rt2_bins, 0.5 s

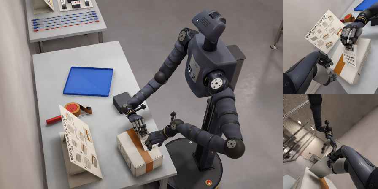R 432 127 184, -17 88 -43, -8 42 90, 0, tips 16 47 122, 21 56 125, 3 55 124, -12 48 119, -28 52 109. L 406 254 224, 0 0 -100, -95 31 0, 28, tips 15 -25 124, 21 -69 125, 4 -69 125, -12 -70 121, -27 -72 109. Base. Camera 758 1208 1648, -19 -68 -71, -97 25 2

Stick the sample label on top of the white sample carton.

0 130 117 97 111 125 128 255 128 128 128 128 128 128 128 128 128 128 128 128 128 128 128 130 116 106 128 128 128 176 128 128 128 128 128 128 128 128 128 128 128 128 128 128 128 128 128 128
